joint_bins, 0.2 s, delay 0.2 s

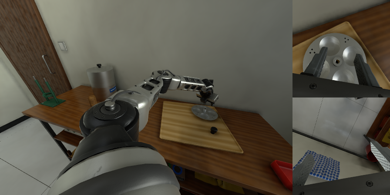R joints 4 143 22 79 -36 115 -168, 303 -353 514, 0 0 -100, 0 100 0, 110. L joints 87 52 -101 55 -103 41 30, 656 493 103, 61 19 -77, 30 -95 0, 53. Torso joints 407. Base. Head 72 31. Camera 68 86 484, 27 82 -51, 95 -31 0

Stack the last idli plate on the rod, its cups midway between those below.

128 128 128 128 128 128 128 255 118 125 128 122 127 118 130 123 128 128 128 128 128 128
